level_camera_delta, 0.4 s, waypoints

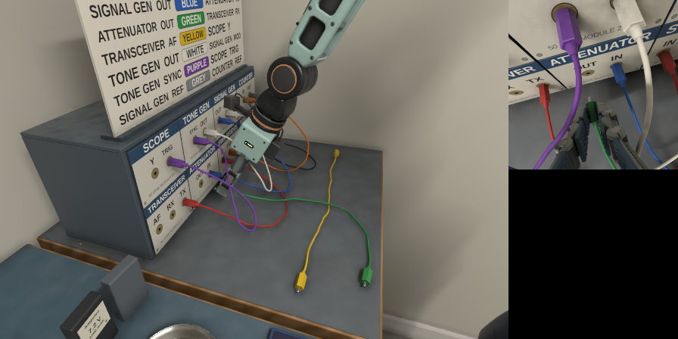R -69 370 556, -46 87 18, 35 -1 94, 14. Camera 440, -1 51 86, 100 3 0

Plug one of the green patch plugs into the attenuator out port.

R481502517501500501486
